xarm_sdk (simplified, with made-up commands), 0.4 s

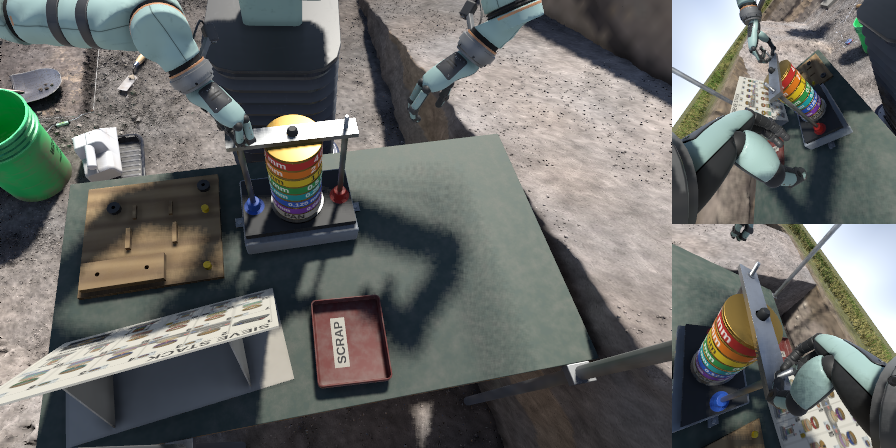R 443 -38 1019, 0 0 -100, 67 74 0, 5, tips 15 26 91, 16 49 92, 5 38 54. L 371 301 1022, 0 0 -100, -48 88 0, 42, tips 13 -12 104, 18 -67 105, 3 -67 105. Base. Camera 900 89 1587, -46 6 -89, 4 100 4
right.set_servo_cartesian([443.0, -38.2, 1018.9, 179.8, 0.1, 137.7])
right.set_gripper_position(49)
right.move_thumb(14.8, 26.0, 90.7)
right.move_index(15.6, 49.1, 91.7)
right.move_middle(5.4, 37.5, 54.1)
left.set_servo_cartesian([371.3, 300.9, 1021.8, 179.8, 0.0, -151.6])
left.set_gripper_position(443)
left.move_thumb(12.7, -12.1, 104.2)
left.move_index(17.7, -66.6, 105.3)
left.move_middle(3.2, -66.6, 105.3)
base.move(0.0, 0.0, 0.0)

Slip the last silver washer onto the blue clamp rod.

right.set_servo_cartesian([442.9, -38.0, 1018.8, 179.8, 0.1, 137.7])
right.set_gripper_position(92)
right.move_thumb(14.8, 22.8, 90.7)
right.move_index(15.6, 51.6, 91.8)
right.move_middle(5.4, 36.7, 54.6)
left.set_servo_cartesian([371.4, 301.0, 1021.8, 179.8, 0.0, -151.6])
left.set_gripper_position(445)
left.move_thumb(12.6, -11.8, 104.2)
left.move_index(17.6, -66.1, 105.3)
left.move_middle(3.3, -66.7, 105.3)
base.move(0.0, 0.1, 0.0)
